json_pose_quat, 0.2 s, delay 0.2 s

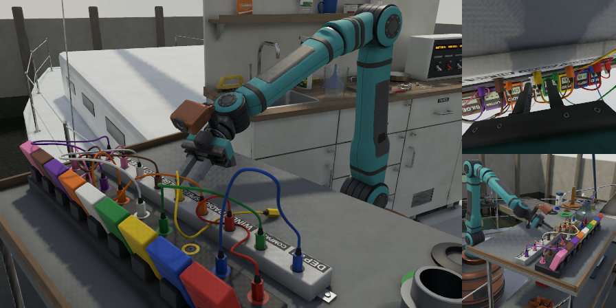R 755 -302 69, 88 -5 -47, 5 100 0, 28. Camera 1389 131 436, -83 -42 -37, -46 89 0
{"arm": {"position": [0.755, -0.302, 0.069], "rotation": [0.515, 0.024, 0.857, -0.013], "gripper": 0.028}}

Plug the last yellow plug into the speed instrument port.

{"arm": {"position": [0.723, -0.266, 0.093], "rotation": [0.452, 0.055, 0.890, -0.029]}}
